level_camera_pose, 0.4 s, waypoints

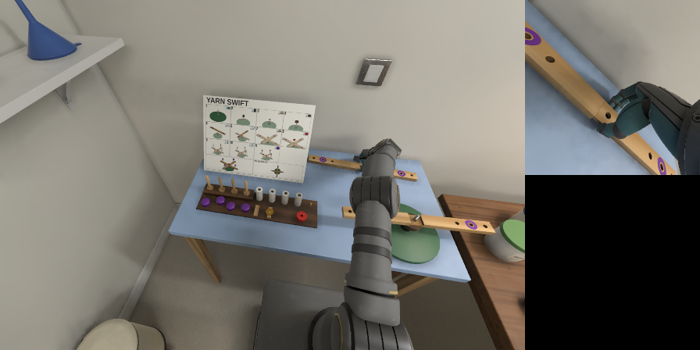R 420 665 613, 0 100 0, 25 0 97, 31, tips 13 18 105, 18 61 105, 4 62 105. Base. Camera 682, 0 76 65, 100 0 0
R605666403500600500525500597031t500500500i500500500m500500500 B500500500

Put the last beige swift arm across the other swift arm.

R606653399500600500534500594016t501517496i500488497m500495499
